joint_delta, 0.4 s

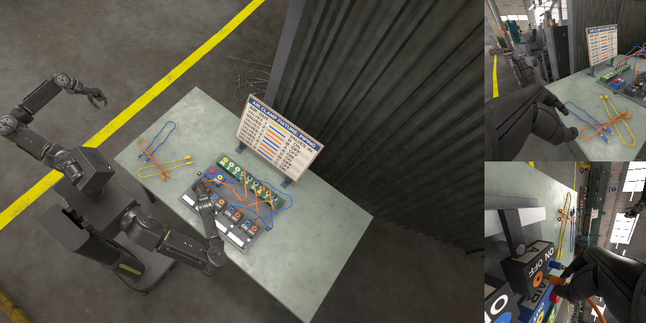R joints 41 71 -79 119 51 -10 -55, 447 -185 89, 74 8 -66, -12 99 -1, 4, tips 15 27 105, 13 48 106, 6 38 52, -9 37 46, -19 35 42. L joints 101 105 -95 103 130 -69 -11, 374 420 315, -15 -55 -82, -96 26 0, 14, tips 13 -21 105, 12 -58 105, 6 -37 62, -8 -34 55, -18 -33 50. Torso joints 847. Base. Camera 32 -579 1652, 38 19 -90, 62 -78 10

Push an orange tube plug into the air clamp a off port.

R274461731532244406667496t500522491i504477489m500500501r500499501l501500501 L500500500500500500500499t500500499i500500500m500500499r500500500l500500500 B500500500
